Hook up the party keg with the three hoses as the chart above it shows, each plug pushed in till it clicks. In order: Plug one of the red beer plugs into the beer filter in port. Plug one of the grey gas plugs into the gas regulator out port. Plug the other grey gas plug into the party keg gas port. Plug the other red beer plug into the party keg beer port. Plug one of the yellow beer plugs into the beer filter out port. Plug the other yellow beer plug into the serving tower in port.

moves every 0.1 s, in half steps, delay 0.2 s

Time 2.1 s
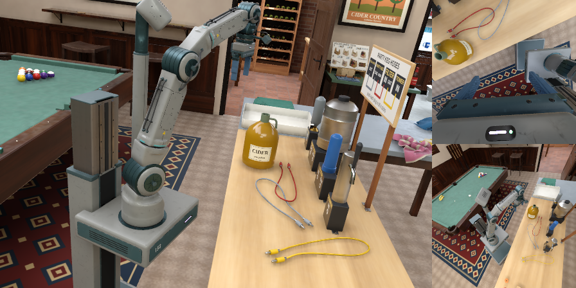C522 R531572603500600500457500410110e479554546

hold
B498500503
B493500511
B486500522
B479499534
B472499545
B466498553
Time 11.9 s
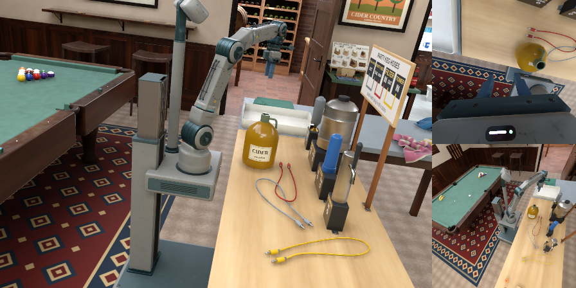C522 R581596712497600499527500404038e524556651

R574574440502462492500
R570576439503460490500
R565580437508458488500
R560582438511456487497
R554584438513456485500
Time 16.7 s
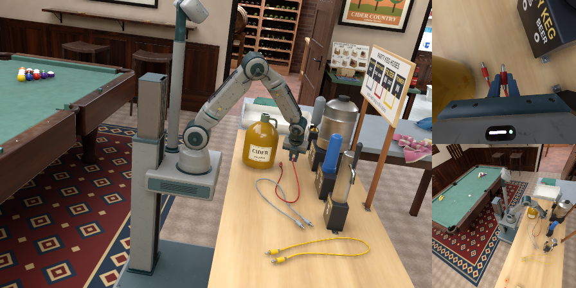C522 R616676661517592536590500457014e542561629

R488450441483540513500
R487456443482540515500
R486462447485542514500
R485472449487544513500
R486484453492544510500
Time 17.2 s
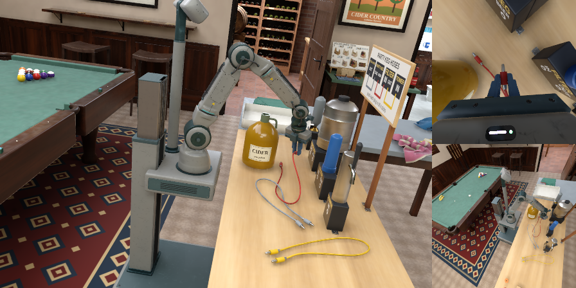C522 R613662646515598514569500427014e530556633

R490498459496544507500
R495512469500544500500
R502524475502542494500
R509534484504538487500
R514540490504532480500
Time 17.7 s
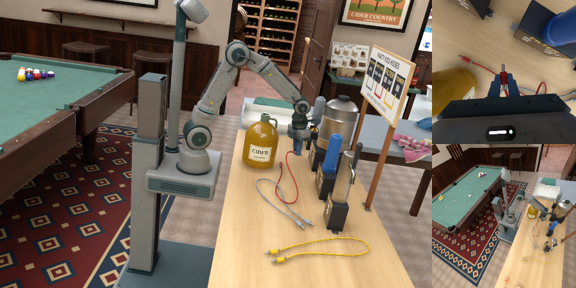C522 R610661635513599505534500406014e529555634

R517540493503528478500
R518538495504524476500
R520534496503520478500
R520532496500518479500
R520530498500516481500
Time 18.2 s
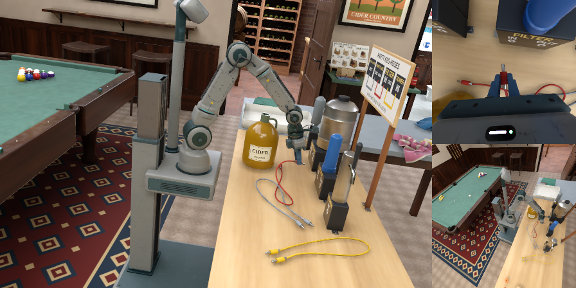C522 R615671633532595502507500400014e532556635

R519530500499514483500
R521528499501514485500
R520528498499512489500
R517526499499512491500
R513520498500510494500
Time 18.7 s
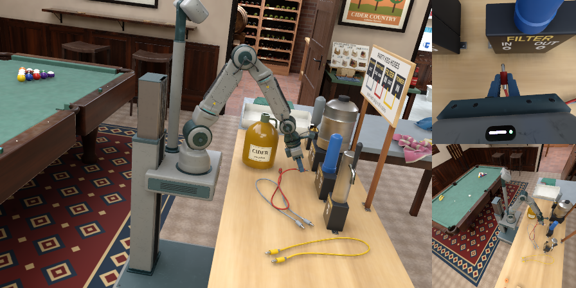C522 R620679632546589497493500400014e538560638

R509512499
hold
hold
hold
hold
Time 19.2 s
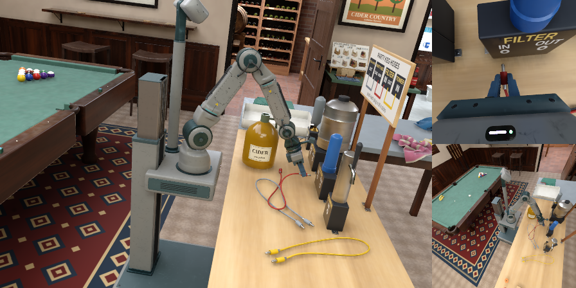C522 R623683632549587494487500401014e542562640

R510500495
R522500490
R526502490
R526500490
R523498493
R522500497
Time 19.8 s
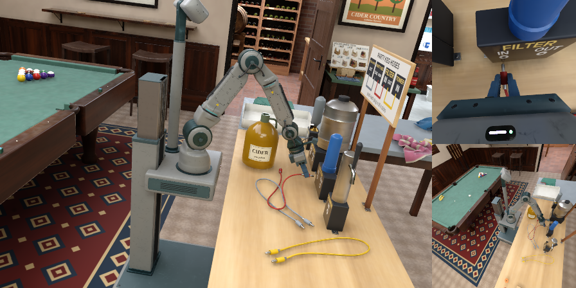C522 R627683630549587494487500401014e545563639

R521500499
R526500498
R535500497499500497500
R530498497499500497500
R534496499499500496500
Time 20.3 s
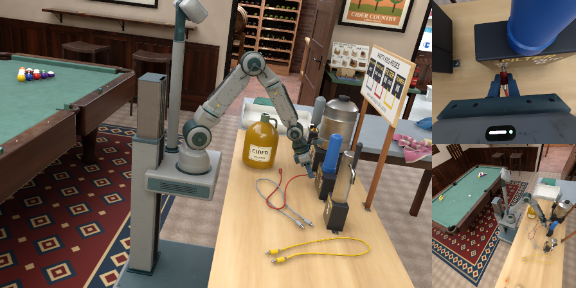C522 R633683629548587494487500401015e548565639

R540494498501498492500
R532494498
hold
R523496499499500491500
R515498501
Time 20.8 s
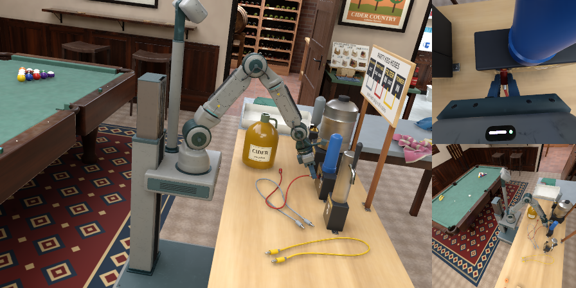C522 R634682629547588494488500401014e549566639

R508500502498500493500
R502502501499500496500
R499502502
hold
hold
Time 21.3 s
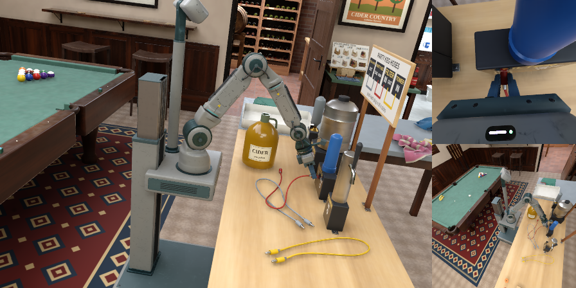C522 R634683629548588494487500401014e548565639

R502502501500500500513
hold
hold
hold
R496490501
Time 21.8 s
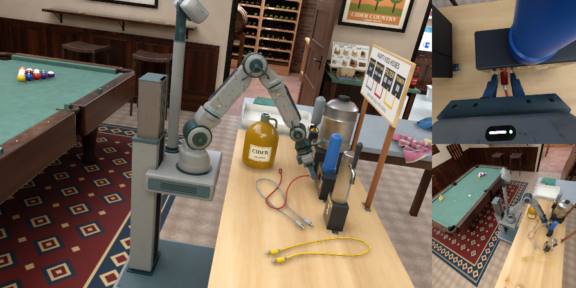C522 R634683629548587494487500401027e549566639

R494474500
R487456494500504500500
R476444482499508502503
R466442462501516503500
R461446439503524505500
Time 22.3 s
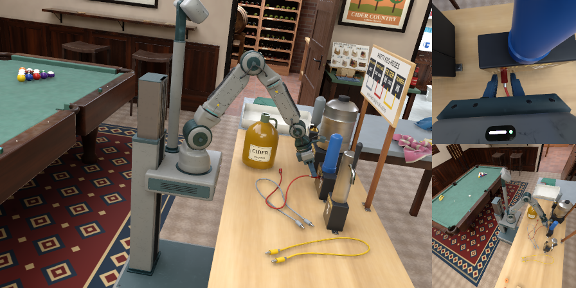C522 R632676628548587493486500401027e541562640

R458456417502528507500
R456468404500532506500
R458480391500536506500
R459488388503538505500
R462494385501538503500
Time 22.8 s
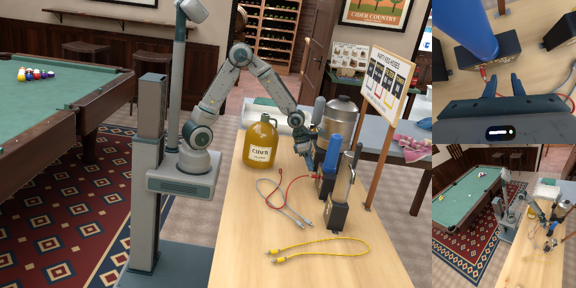C522 R621665608542589483462500407030e532557638

R463500383499538502500
R464506385498538499500e526512492
R466512386498538499500
R468516393497536497500
R473522403495532496500
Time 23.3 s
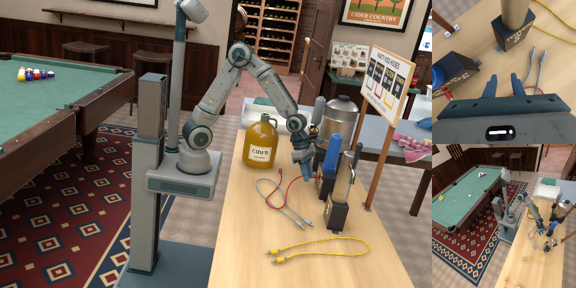C522 R611664578532590471433500426030e536558634

R474526418495528496500
R478530432495524496500
R483532444495520496500
R485534455494516498500
R488534467496512499500
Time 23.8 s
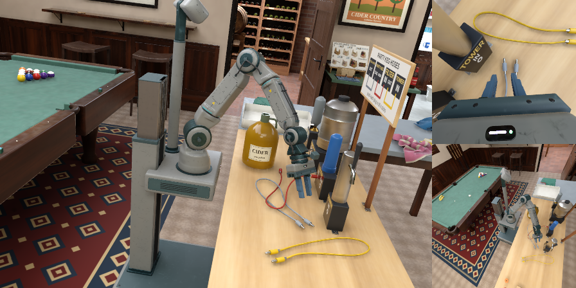C522 R605670557526588461417500445030e544562630

R491534476498508499500
R494530481498506499500
R495528488498504499500
R498520493500504500500
R499510497500502500500
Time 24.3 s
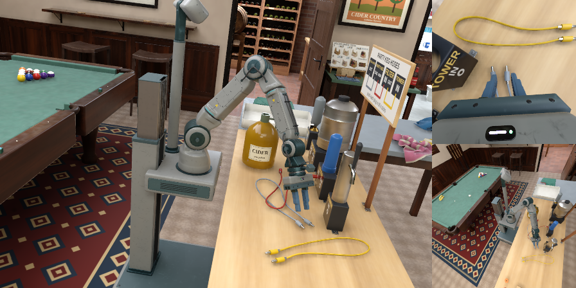C522 R602680548523587456411500454030e553568625

R500500500
hold
hold
hold
R497512501
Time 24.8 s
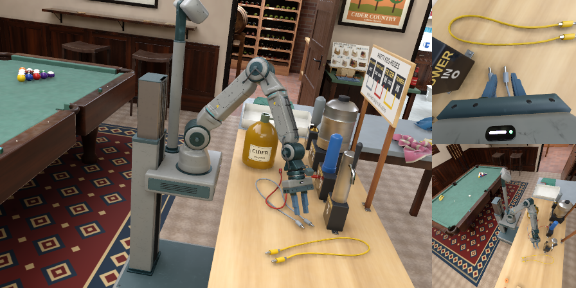C522 R601682547522587455410500456030e553569624

R496526501
R496540501
R496544501
R497536501
R500524500
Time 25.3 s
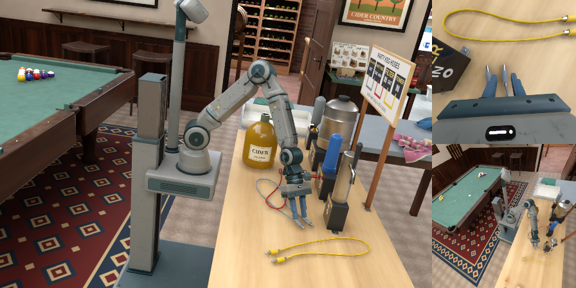C522 R601689547522587455410500456030e556571621

R500512500
hold
hold
R498500499500500500469
hold
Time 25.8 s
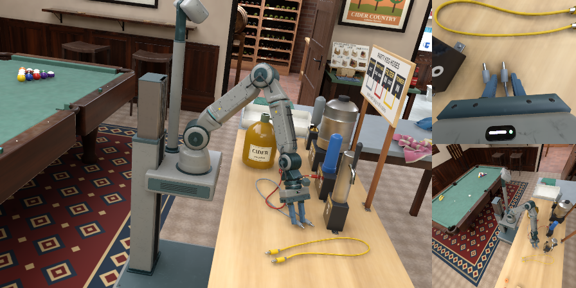C522 R601692547522587455410500456030e558573619

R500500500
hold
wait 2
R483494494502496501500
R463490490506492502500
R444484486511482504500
